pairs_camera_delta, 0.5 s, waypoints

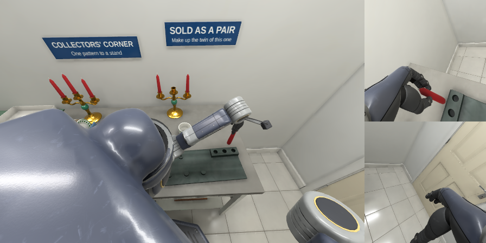R 494 435 235, 0 69 72, 82 -41 40, 96, tips 15 -12 123, 21 106 124, 4 106 125, -13 107 122, -28 104 102. L 256 43 643, 0 69 72, -55 60 -58, 10, tips 15 -32 124, 23 -58 126, 6 -55 125, -10 -40 59, -21 -40 54. Base. Head 55 46. Camera 664, 0 -69 -72

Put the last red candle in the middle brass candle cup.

R: position x=-1 y=-1 z=+0 | L: position x=-80 y=-92 z=+19 rotation rx=-0.1 ry=+0.0 rz=+0.0 grip=-10 thumb thumb_x=+1 thumb_y=-8 thumb_z=-2 index index_x=-1 index_y=+4 index_z=-2 middle middle_x=+0 middle_y=+3 middle_z=-2 ring ring_x=+0 ring_y=-1 ring_z=-1 little little_x=+0 little_y=-1 little_z=-2 | base forward=+0 left=+0 turn_left=+0.0
